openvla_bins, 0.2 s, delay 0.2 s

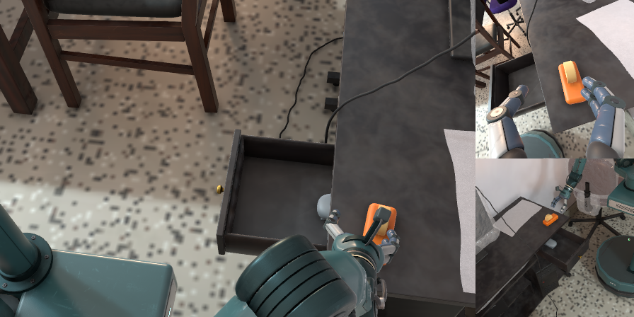R 202 113 1003, 25 -32 91, 90 42 -11, 78, tips 0 -46 122, 10 46 123, -10 45 123. Camera 1138, -3 -52 -85

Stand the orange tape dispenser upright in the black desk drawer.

135 138 126 120 128 117 188 128 128 128 128 128 128 128 128 128
